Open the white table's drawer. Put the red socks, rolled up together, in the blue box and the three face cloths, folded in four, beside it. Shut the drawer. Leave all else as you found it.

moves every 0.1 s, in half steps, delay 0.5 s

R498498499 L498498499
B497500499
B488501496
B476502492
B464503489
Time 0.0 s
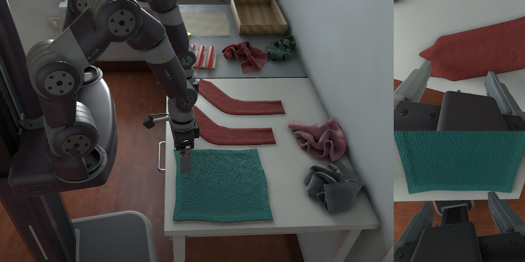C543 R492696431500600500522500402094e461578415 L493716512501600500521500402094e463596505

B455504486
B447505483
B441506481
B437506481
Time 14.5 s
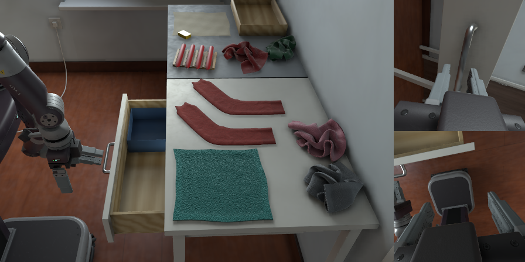C543 R416695412501600500506500400094e384577403 L419742474596529505529404502032e389667449

R519494498501498494500 L476502513505502522500
R523492499501498494497 L486508523505502530496
R523492499499498496500 L489510534504502532500
R521494499499500496500 L488510540504502534500
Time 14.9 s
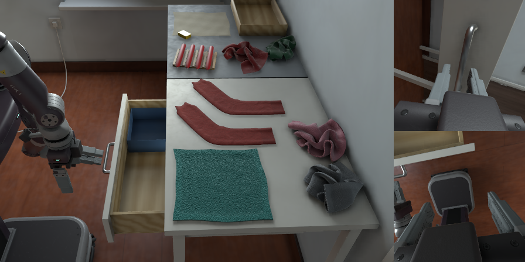C543 R417695412502600500506500400091e384576403 L419742474595529505529404501032e390668447

R521494499501500494500 L487508544504504534500
R521492499501498494495 L489508547504504534495
R521492499499498494500e504500499 L490506547504504532500e567472644
R521494499499498494497 L491502545504504532500
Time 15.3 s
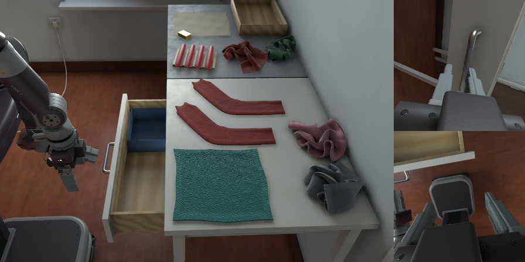C543 R422694412505600501508501400085e385576402 L413743478589546505546411498026e398662454

R521494499 L492498541506506532500
R521492499501500494500 L494490540509508531500
R521492497501500494500 L494478540511508530500
R521492497501498494495 L494470540511508530500
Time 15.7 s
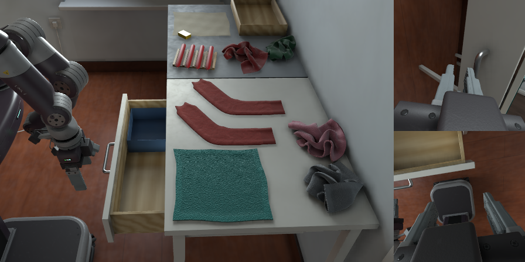C543 R426693412508600502508501400080e386577401 L411745486576564505565424494021e409655476

R521492497501498494500 L496464540511508531500
R521492497501498494497 L500460543510508527500
R521494499501500494500 L505454547510508519500
R521494499499500494500 L511448548510508511500
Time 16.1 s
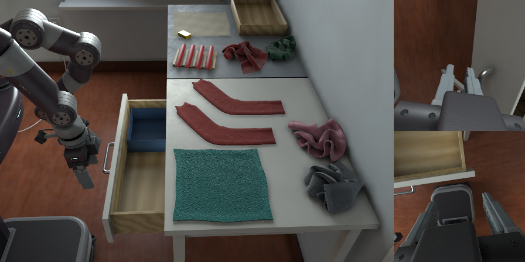C543 R431692412512599502509501400077e387577401 L410745496559580506580442487021e416644499

R521492497500498492500 L519442550509508506500
R521492497500498492495 L522440551509510506500
R521492497500498492500 L524440553511510507500
R521492499500498492500 L524442553511508505500e463432507
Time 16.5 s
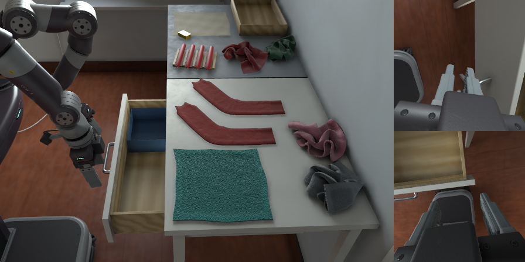C543 R436691411516599503510502401069e388577400 L409738505541591510590462477021e413623508

R521492497500498492500e500502498 L523444555512508501500e469444511
R521492497500498492495e499506498 L521448557515508498500e466454512
R521492499500498490500e497506497 L521450559516508496500e463460507
R523490499500498490497 L522448559516506496500e464464505
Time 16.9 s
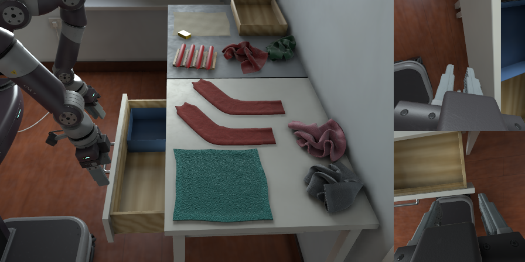C543 R442689411521598504511501401064e388577400 L413726516536592513590470468021e405605515

R521492497500498492500 L521450559515506498500e466468504
R521494497500498492500 L520450561515508498500e468472503
R523492498502498492500 L520452563516508496500e470476505
R521492497502498492495 L518452562515508498500e470480503
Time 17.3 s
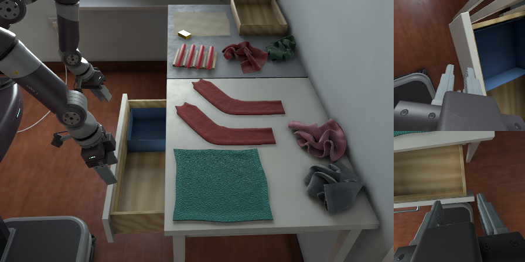C543 R447688411527596504513501401059e389578400 L418712530536591521587474459021e394589518

R521492497500500492500 L516452562515506498500
R521490499500500492500 L516454562516506500500
R521490499500498492500 L515454563516506500500
R521492497500498492495 L513454565515504499500
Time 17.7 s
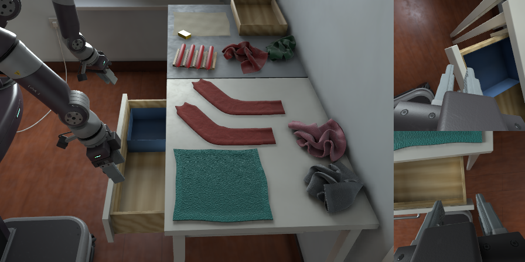C543 R452687411532594505515500401056e389578399 L423703542539588527585477452021e389584518

R521492497500498490500 L511456564514504501500
R521492497500498490497 L512458567516504502500
R521492497500498492500 L512458567516506502500
R521490499500498492500 L510458566514506501500
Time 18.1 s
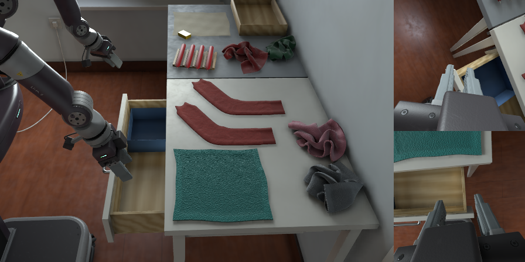C543 R457685411538592506516500401051e390579399 L427693556542584535581482445021e382580519

R521490499500498492500 L509460562515504499500
R517492498501500494497 L507466555513504499500
R513494497501500496500 L504474542510502500500
R509496498499498496500 L501482529508502500500
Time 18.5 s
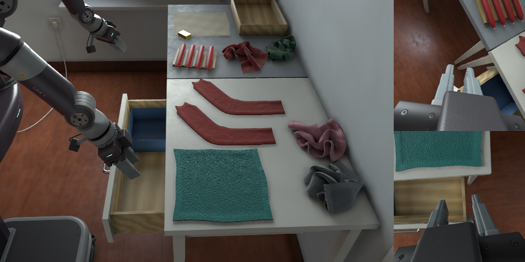C543 R462684410544590506517499401043e391580399 L430683571543580542579489440021e379578521

L499490512
L498494501
hold
hold
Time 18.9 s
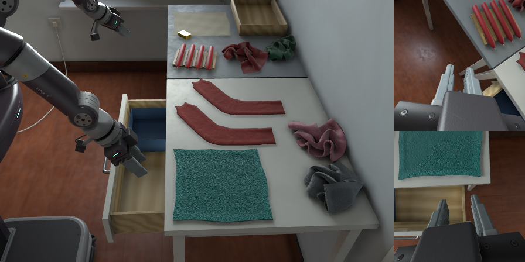C543 R467682410548587507518498402040e392580399 L432675584544576548577496436021e377578523

hold
hold
R497498497
L497496497
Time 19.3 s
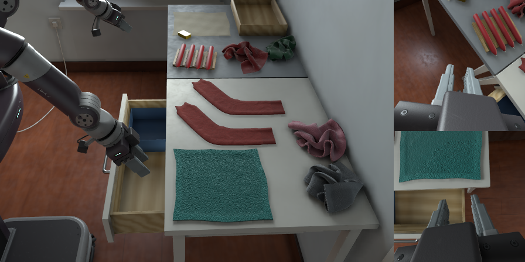C543 R468682411550587507519497402040e393581399 L433673588545574550576498435021e377579524

R497498497
hold
R499498498 L499498498
hold
B504500500
B513500500
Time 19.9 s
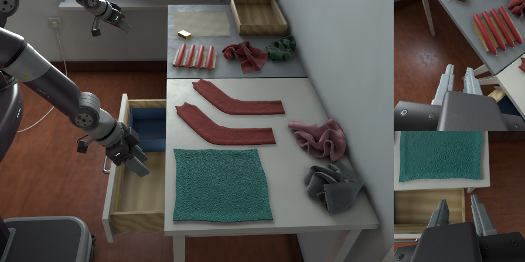C543 R468682410550587507519497402040e393580399 L433673588545574550576498435021e376579524

B525500500
B535500500
B544500499
B552500499
B558500500
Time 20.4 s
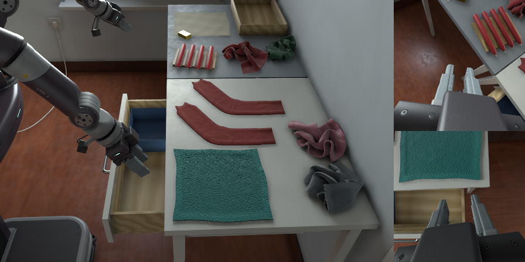C543 R469681410550586507519497402040e393580399 L433673588545574550576498435021e377579524

B562501500
B563501499
B563500499
B561500499
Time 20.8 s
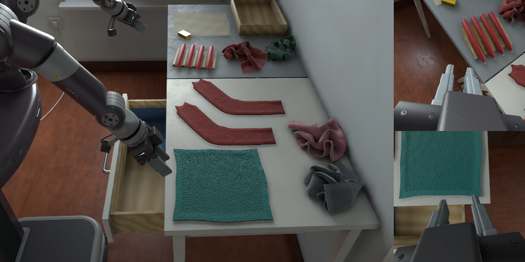C543 R485682411550586507519497402040e407581399 L450673589545574550576498435021e391579525

B557500500
B550500500
B543500500
B534500499
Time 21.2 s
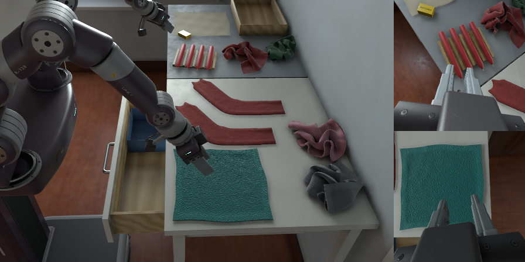C543 R517682413549587507518497402040e441581401 L482673591545574550576498435021e425579527

B523500499
B512500500
hold
hold
